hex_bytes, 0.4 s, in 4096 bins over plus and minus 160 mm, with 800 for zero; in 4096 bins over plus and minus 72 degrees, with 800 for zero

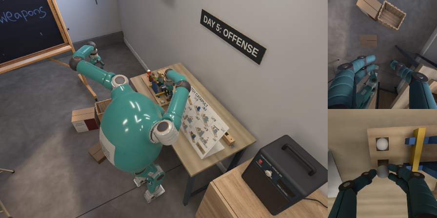R 36 1136 1146, 0 100 0, -44 0 90, 23, tips 0 -21 146, 12 19 147, -12 19 147. L -564 1038 1359, 0 100 0, 70 0 71, 32, tips 0 25 146, 12 -24 147, -12 -24 147. Base. Camera 1204, 0 75 66, 100 1 0

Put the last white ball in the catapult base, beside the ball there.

827817826800800800EED800800800800800800800800800800800800800800800C0C800800800800800800800800800800800800
